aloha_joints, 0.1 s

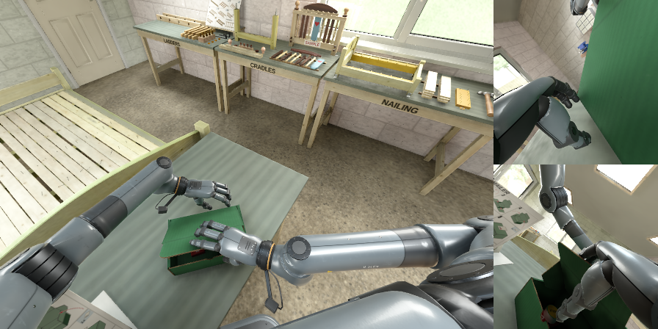R joints 13 66 -65 141 127 21 -89, 334 17 958, 40 57 -72, 41 59 70, 92, tips 17 -7 124, 29 102 125, 6 101 125, -17 101 121. L joints 44 27 -52 63 118 -64 -90, 527 -19 855, -10 -43 -90, 20 87 -44, 61, tips 17 -8 124, 27 -86 124, 6 -85 125, -16 -85 121. Torso joints 752. Base. Head -15 48. Camera 125 -21 1505, 65 -17 -74, -26 -97 0
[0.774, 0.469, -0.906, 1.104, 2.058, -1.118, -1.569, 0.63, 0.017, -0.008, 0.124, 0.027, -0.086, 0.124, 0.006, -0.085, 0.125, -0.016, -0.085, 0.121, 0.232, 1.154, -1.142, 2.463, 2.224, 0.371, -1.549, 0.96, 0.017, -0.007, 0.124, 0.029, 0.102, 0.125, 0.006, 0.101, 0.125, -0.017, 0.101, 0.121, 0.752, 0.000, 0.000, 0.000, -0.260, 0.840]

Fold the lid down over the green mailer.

[0.776, 0.470, -0.911, 1.103, 2.048, -1.115, -1.567, 0.48, 0.017, -0.008, 0.124, 0.026, -0.075, 0.124, 0.006, -0.085, 0.125, -0.016, -0.085, 0.121, 0.097, 1.095, -1.129, 2.416, 2.058, 0.332, -1.516, 0.95, 0.017, -0.007, 0.124, 0.029, 0.099, 0.126, 0.006, 0.101, 0.125, -0.018, 0.101, 0.121, 0.751, 0.000, 0.000, 0.001, -0.259, 0.840]
